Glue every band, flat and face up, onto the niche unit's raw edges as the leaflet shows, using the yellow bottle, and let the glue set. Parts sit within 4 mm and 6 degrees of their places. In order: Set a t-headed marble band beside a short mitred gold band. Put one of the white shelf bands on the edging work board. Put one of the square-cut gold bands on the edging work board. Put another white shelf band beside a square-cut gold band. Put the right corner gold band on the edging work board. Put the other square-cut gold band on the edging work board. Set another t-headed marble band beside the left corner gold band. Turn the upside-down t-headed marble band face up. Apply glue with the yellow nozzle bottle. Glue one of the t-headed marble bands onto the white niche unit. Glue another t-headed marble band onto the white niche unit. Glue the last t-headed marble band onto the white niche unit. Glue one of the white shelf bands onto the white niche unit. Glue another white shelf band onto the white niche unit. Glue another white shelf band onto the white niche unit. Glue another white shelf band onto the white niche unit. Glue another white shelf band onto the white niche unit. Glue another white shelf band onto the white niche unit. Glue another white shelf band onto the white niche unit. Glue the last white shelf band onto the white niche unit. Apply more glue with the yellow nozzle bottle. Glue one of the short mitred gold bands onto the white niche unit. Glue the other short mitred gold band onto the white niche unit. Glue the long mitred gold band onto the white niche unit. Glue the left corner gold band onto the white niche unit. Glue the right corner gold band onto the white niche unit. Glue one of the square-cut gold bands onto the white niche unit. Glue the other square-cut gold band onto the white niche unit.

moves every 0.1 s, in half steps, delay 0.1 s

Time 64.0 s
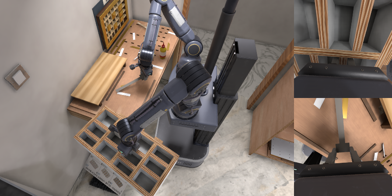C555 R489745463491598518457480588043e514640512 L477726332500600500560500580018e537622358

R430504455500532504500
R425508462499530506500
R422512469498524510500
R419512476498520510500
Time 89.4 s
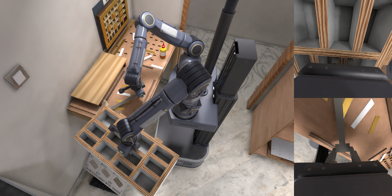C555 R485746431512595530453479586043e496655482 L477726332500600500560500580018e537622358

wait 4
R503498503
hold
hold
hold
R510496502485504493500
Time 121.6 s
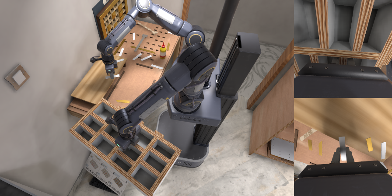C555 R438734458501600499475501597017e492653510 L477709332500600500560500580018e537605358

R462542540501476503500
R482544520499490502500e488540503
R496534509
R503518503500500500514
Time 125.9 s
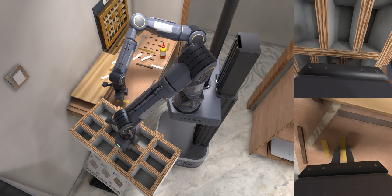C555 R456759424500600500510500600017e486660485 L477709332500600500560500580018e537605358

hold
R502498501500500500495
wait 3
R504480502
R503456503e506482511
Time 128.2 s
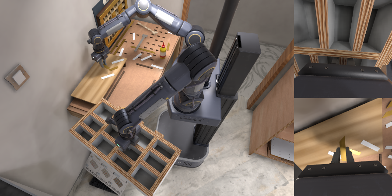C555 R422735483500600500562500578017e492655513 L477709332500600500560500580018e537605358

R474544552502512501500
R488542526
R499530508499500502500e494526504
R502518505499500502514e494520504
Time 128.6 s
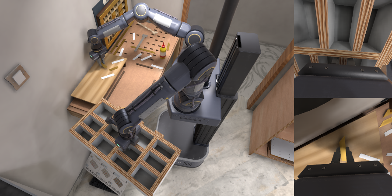C555 R418743490500600500566499575017e490661513 L477709332500600500560500580018e537605358

R503508503
hold
hold
hold
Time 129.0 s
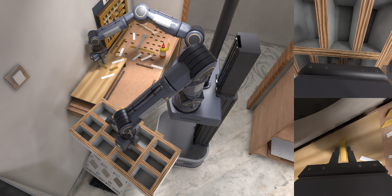C555 R418745491500600500567500575031e490663514 L477709332500600500560500580018e537605358

hold
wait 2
R506474496500498500500
R511452485500496500500
R521442459500490500500
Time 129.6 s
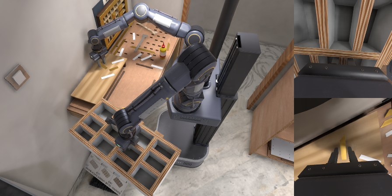C555 R418740489500600500566500576031e491660514 L477709332500600500560500580018e537605358

R532450433500482500500
R541468415500480500500
R546484409500480500500e500480476
R545494404498478499500
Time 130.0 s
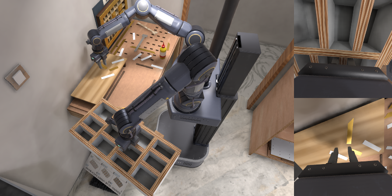C555 R426733472500600501555500584031e492653510 L477709332500600500560500580018e537605358

R545496404498478499500
R546500402500478500500
R547498401500478500500
R546498402500480500500e492500455
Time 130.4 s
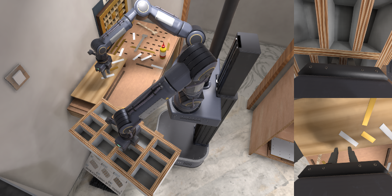C555 R435733452500600501541500591031e491650501 L477709332500600500560500580018e537605358

R546498402498480499500
R545500404498478499500
R545500404499478502500
R546504402499478502500
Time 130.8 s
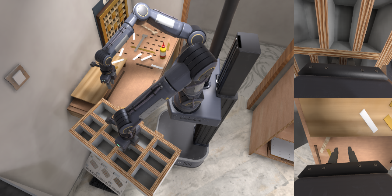C555 R442733433500600500528500596031e490650493 L477709332500600500560500580018e537605358

R546512409500480500500
R537534422500480500500
R530552439498482499500e488542453
R518558464498488499500e487544470
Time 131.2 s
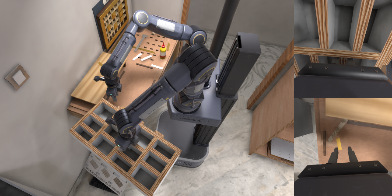C555 R451739415500600501513499599031e489652479 L477709332500600500560500580018e537605358

R511550485499494502500e490534482
R505530498499496502500e495518491
hold
R502498501
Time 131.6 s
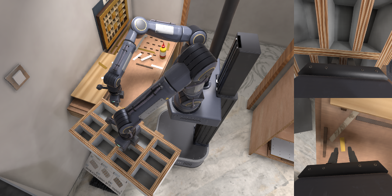C555 R452747411500600500508500600031e487659475 L477709332500600500560500580018e537605358

hold
R502502501
R504522502500502500500
R504542502
R502548501
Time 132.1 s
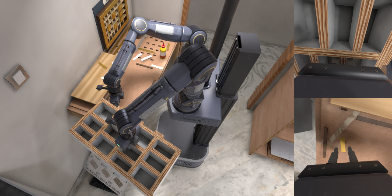C555 R452751411500600500509500600031e486661474 L477709332500600500560500580018e537605358

R502540501
R504526502
R503514503
hold
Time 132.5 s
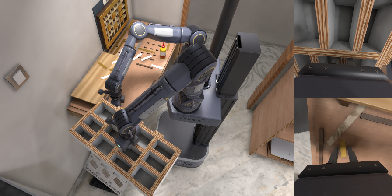C555 R452758411500600500509500600031e486664473 L477709332500600500560500580018e537605358

hold
R504498502500500500482
hold
hold
hold
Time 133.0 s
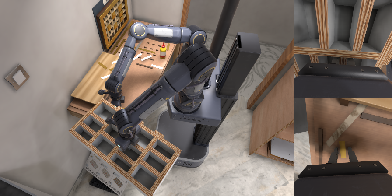C555 R452759411500600500509500600019e486665473 L477709332500600500560500580018e537605358

hold
hold
R502498501499500502494
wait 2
R503478503
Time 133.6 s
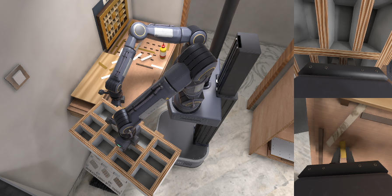C555 R452759411500600500509500600017e486665473 L477709332500600500560500580018e537605358

R503454503e502482510
R500422504500496500500
R496408514500490500500
R480406535500480500500
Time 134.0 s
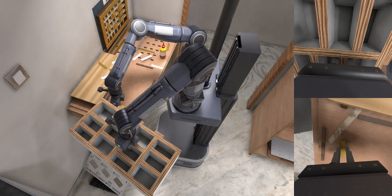C555 R452750411499600500508500600017e486660475 L477709332500600500560500580018e537605358

R463418558500472500500
R449446578501470498500
R442474590500470500500e494510552
R437494595500468500500e491524553
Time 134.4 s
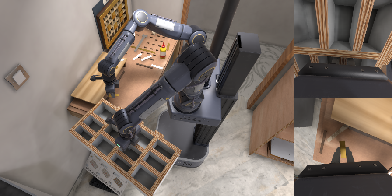C555 R443733424500600500487500599017e488654487 L477709332500600500560500580018e537605358

R437504595500470500500
R442518590502470501500
R449534578501472503500
R468544551499482502500
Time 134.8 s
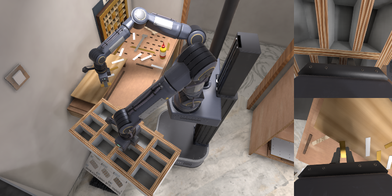C555 R430736443500600500466500594017e486659495 L477709332500600500560500580018e537604358

R483544528
R496532509
R501520503502500501514
hold
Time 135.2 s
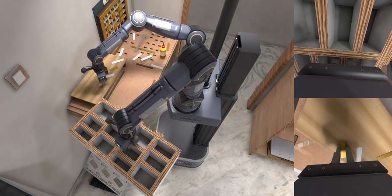C555 R426744448500600500461500592017e485664496 L477709332500600500560500580018e537604358

R504500502
hold
hold
hold
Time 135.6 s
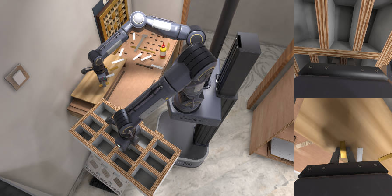C555 R426745448500600500461500592030e485664496 L477709332500600500560500580018e537604358

hold
hold
R505478498500504500500
R505460494500512500500
R507454485499524502500e503484493
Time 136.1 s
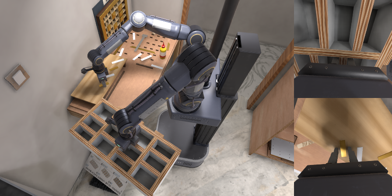C555 R427741447500600500464499593031e486662495 L477709332500600500560500580018e536604358

R510464478497532501500
R511472472498538499500
R510476467500540500500
R514482465500538500500
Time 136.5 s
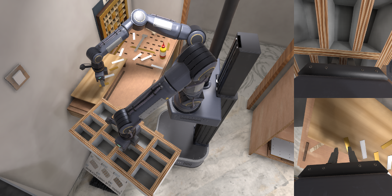C555 R428735442500600500486500599031e486660494 L477709332500600500560500580018e537605358

R514486465500538500500
R515492463500538500500
R513496462500538500500
R513498462500538500500
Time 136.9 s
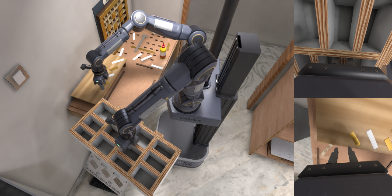C555 R430733433500600500517500599031e487657486 L477709332500600500560500580018e537605358

R513498462500538500500
R513500462500538500500
R515504463498538499500
R515508463497538501500e499512473
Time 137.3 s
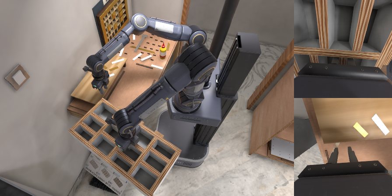C555 R432734425500600501541499591031e487657480 L477709332500600500560500580018e537605358

R513512466499538502500
R512518468500538500500
R511524472500538500500
R508530477500538500500
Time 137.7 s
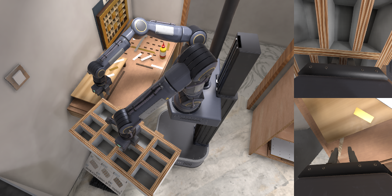C555 R434738417500600500567500574031e487660473 L477709332500600500560500580018e537605358

R507534484499536502500
R508538488499526502500
R505538494499516502500
R504524500500508500500
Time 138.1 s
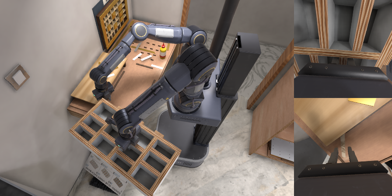C555 R435745414500600500580500560031e487662470 L477709332500600500560500580018e537605358

R502508501
hold
hold
R505520504
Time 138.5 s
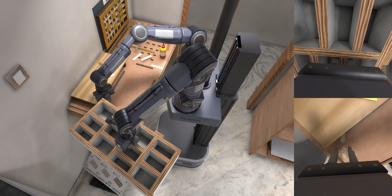C555 R435748414500600500581500558031e487664469 L477709332500600500560500580018e537605358

R505542502
R505550502
R502538501
R504528502e496528500
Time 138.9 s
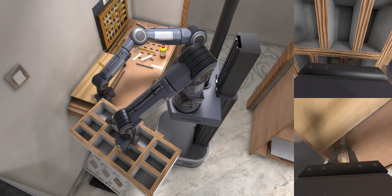C555 R435757414500600500581500558031e486669468 L477709332500600500560500580018e537605358

R502514501e499518502
R504506502
hold
R504498502
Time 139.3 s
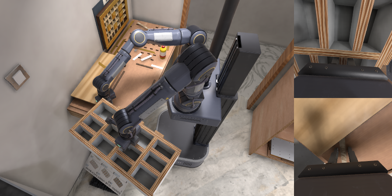C555 R435759414500600500581500558031e485671468 L477709332500600500560500580018e537605358

R504498502498500499482
hold
hold
hold
hold
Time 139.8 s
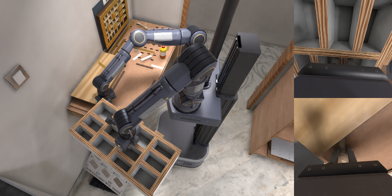C555 R435759414500600500581500558020e485671468 L477709332500600500560500580018e537605358

hold
hold
R501498503500500500494
hold
hold
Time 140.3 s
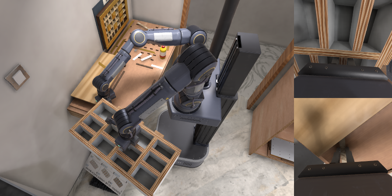C555 R435759414500600500581500558017e485672468 L477709332500600500560500580018e537605358

R504498502
R506492501
R509478500
R526472490
R549478474
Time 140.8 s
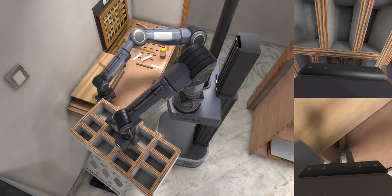C555 R436756414500600500581500559017e485670468 L477709332500600500560500580018e537605358

R567488458
R578494450
R580494449e512480474
R574494452e512484474
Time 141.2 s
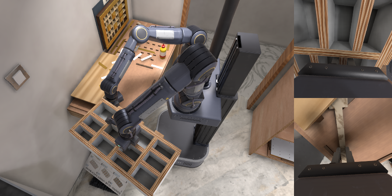C555 R450754404500600500581500558017e487663466 L477709332500600500560500580018e537605358

R555484466e510484483
R529466485
R511440505500502500500
R508418521500506500500
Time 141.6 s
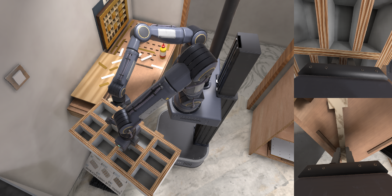C555 R459750398500600500581500558017e490659463 L477709332500600500560500580018e537605358

R520418544500510500500
R531430573500516500500e514432570
R539456594500518500500e517440584
R541480604501518498500e519450585
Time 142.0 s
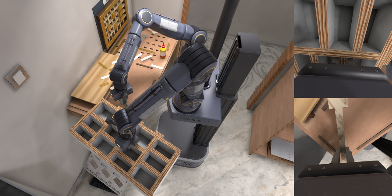C555 R463734409499600500586501551017e493645473 L477709332500600500560500580018e537605358

R543494609501518498500e524454583
R545498610500518500500e529458581
R545500608500518500500e533460578
R545500608501518498500e537464574
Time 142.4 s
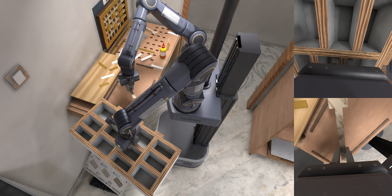C555 R473733434499600499593501538017e500632495 L477709332500600500560500580018e537605358

R542498607501518498500e543466570
R543500609500518500500e549468571
R544498608500518500500e553470568
R545498608500518500500e559470564
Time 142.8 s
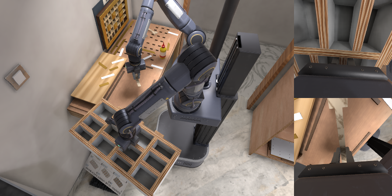C555 R482733457500600499597500525017e511625511 L477709332500600500560500580018e536605358

R544498606501518498500e561474558
R544500608501518498500e567476555
R544500608500518500500e572478550
R545498610500518500500e576476545
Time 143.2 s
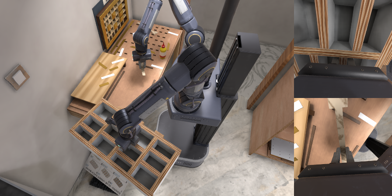C555 R491733479500600499599500512017e526619523 L477709332500600500560500580018e536605358

R544498608500518500500e576478536
R542500607500518500500e575482529
R544500608502518501500e575484523
R545498608502518501500
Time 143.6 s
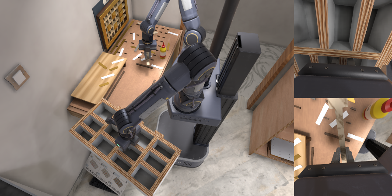C555 R499733499500600499600500500017e539616528 L477709332500600500560500580018e536605358

R545500608501518498500
R543500609501520498500
R543500609500520500500
R545498608500518500500
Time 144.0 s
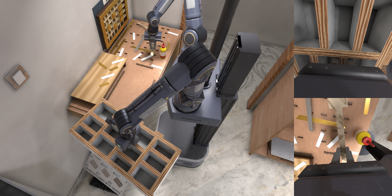C555 R507733521500600499599500486017e553613530 L477709332500600500560500580018e536605358

R545500610500518500500
R543502609502518501500
R541514604502518501500
R540534597500518500500e504526539
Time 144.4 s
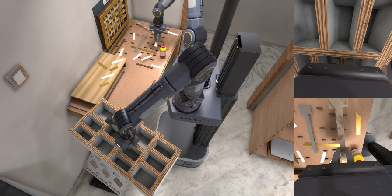C555 R517734546499600499596500471017e561612532 L477709332500600500560500580018e536605358

R533560578500516500500e490542557
R521582551500512500500
R513584525
R505570509
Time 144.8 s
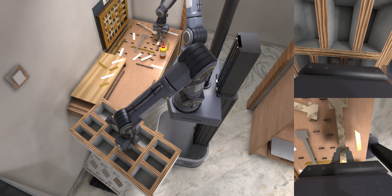C555 R522750558500600498593499463017e557622544 L477709332500600500560500580018e536605358

R501546503502500501500
R502526501
R503512499500500500514
hold
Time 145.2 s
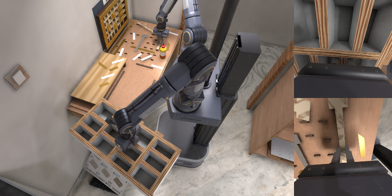C555 R522757558500600499593500463017e553627547 L477709332500600500560500580018e536605358

hold
R502500501
hold
hold
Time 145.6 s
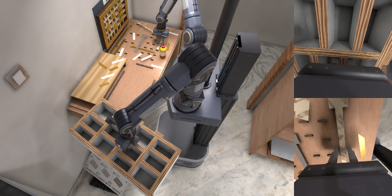C555 R522757558500600499593500463031e553627548 L477709332500600500560500580018e536605358

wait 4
R503500499
hold
hold
hold
R502474501 L501488518500506504500
R502444501 L500490535500512504500
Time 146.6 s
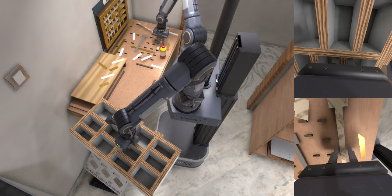C555 R522757558500600499593500463031e553627548 L477709332500600500560500580018e536605358

R502414501 L499494556501520503500
R499404502499500502500 L499494570501524503500
R493416501497494512500 L498496582503526503500
R487434499492486523509 L496498591505530504500
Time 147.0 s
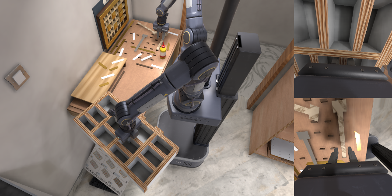C555 R522741558500600499593500463031e560617539 L477710342501600499569500572018e538604358

R485448500491482529500 L497500595503532503500
R482452501492480532500 L497498595501532503500
R478452499491478533500 L497498595503530503500
R477454498490478533500 L496498591503530503500
